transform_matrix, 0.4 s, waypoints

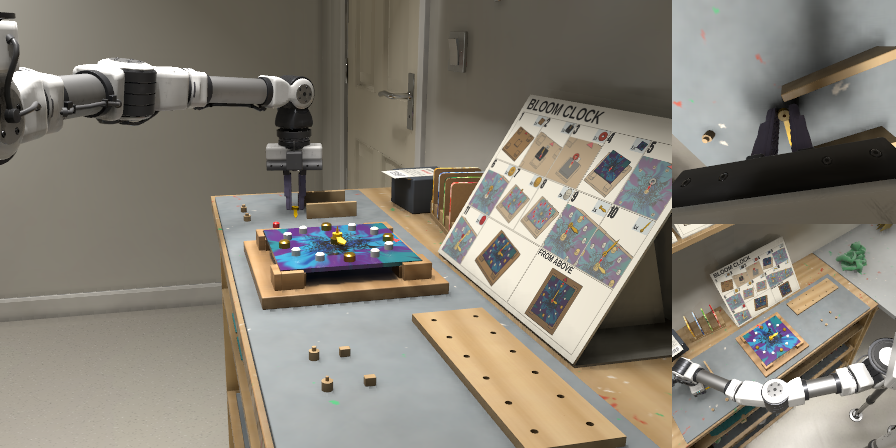R 893 241 846, 0 0 -100, 78 -63 0, 14. Base. Camera 42 -823 1182, 65 71 -27, 74 -67 0
matrix: 0.632 0.775 0.005 0.893 0.775 -0.632 0.003 0.241 0.006 0.002 -1.000 0.846; gripper: 0.014
base: 0.000 0.000 0.000

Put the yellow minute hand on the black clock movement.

matrix: 0.632 0.775 0.005 0.893 0.775 -0.632 0.003 0.240 0.006 0.002 -1.000 0.855; gripper: 0.000
